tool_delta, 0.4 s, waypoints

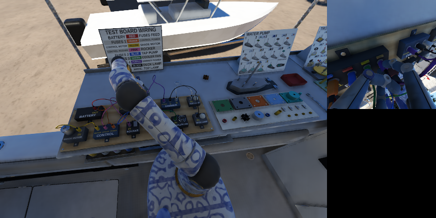R -112 581 475, 46 85 -26, 74 -53 -41, 20, tips 0 28 101, 11 5 144, -12 5 145. Base. Head -8 55. Camera 650, 0 82 58, 100 0 0

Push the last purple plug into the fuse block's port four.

R500496509500500500485t500500500i479496488m522495488 B500500500 E500499
